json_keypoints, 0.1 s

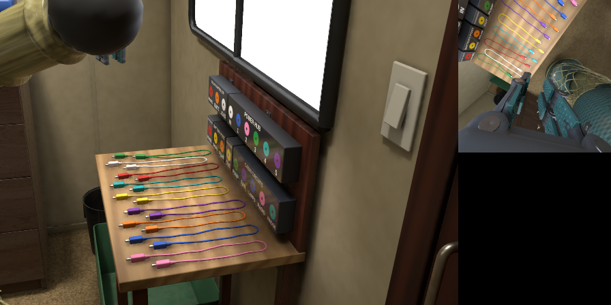R 505 -232 1105, 0 5 -100, -100 8 0, 26. Camera -18 -1250 1366, 60 69 -41, 76 -65 4
{"arm": {"points": [505.0, -237.4, 1225.1, 527.9, -233.3, 1105.1, 481.9, -229.8, 1105.3]}}

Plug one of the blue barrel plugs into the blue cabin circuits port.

{"arm": {"points": [501.7, -288.2, 1183.7, 523.1, -279.0, 1063.8, 477.5, -285.9, 1064.0]}}
